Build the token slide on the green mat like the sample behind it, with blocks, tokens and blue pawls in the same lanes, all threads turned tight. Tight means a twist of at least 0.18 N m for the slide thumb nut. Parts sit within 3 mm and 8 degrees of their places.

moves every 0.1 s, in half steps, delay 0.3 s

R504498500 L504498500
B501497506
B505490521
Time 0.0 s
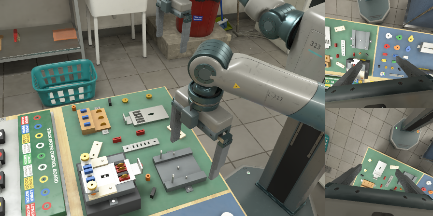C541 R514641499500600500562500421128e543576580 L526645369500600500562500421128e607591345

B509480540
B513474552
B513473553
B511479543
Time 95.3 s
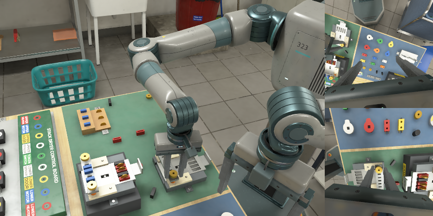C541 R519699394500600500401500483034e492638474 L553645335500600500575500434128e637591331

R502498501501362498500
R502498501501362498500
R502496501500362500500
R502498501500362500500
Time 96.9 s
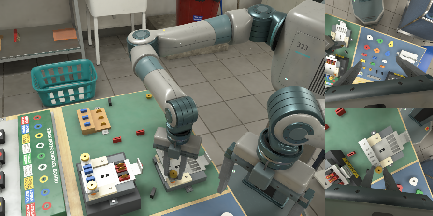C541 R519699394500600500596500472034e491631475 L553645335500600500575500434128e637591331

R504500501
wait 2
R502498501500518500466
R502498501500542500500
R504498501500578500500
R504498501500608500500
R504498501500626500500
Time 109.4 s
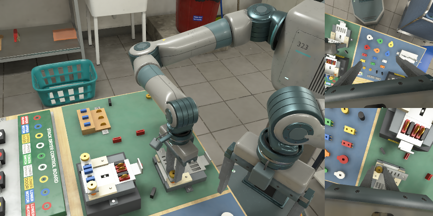C541 R519699394500600501446500584034e493641474 L553645335500600500575500434128e637591331

R502496501500360500500
R502498501500360500500
R502498501500360500500
R502498501500360500500
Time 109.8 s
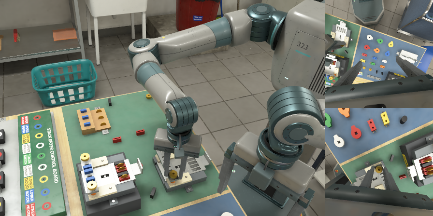C541 R519699394500600500400500509034e492639475 L553645335500600500575500434128e637591331

R502496501500360500500
R502498501500360500500
R504498501500358500500
R504498501500358500500
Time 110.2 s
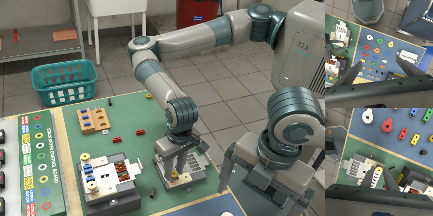C541 R519699394500600500418500442034e492637475 L553645335500600500575500434128e637591331

R504498501500360500500e498480493
R502498501500360500500
R502498501500360500500
R502498501500368500500
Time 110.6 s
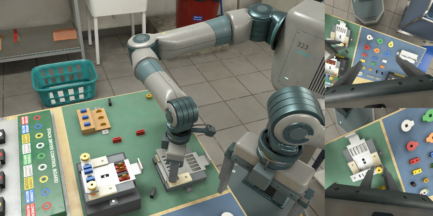C541 R519699394500600500496500400034e491634475 L553645335500600500575500434128e637591331

R502496501500404500500
R502498501
hold
hold
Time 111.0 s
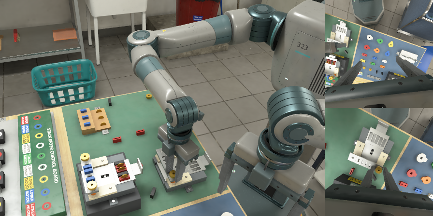C541 R519699394500600500569500427034e491631475 L553645335500600500575500434128e637591331

hold
hold
R502498501500520500466
R502498501500542500500
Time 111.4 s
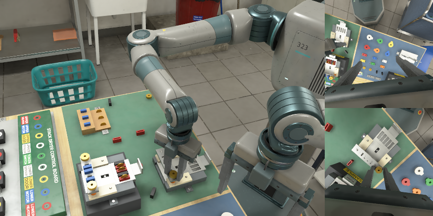C541 R519699394500600500583500445034e491631475 L553645335500600500575500434128e637591331

R502498501500580500500
R504498501500612500500
R504498501500634500500
R504498501500642500500
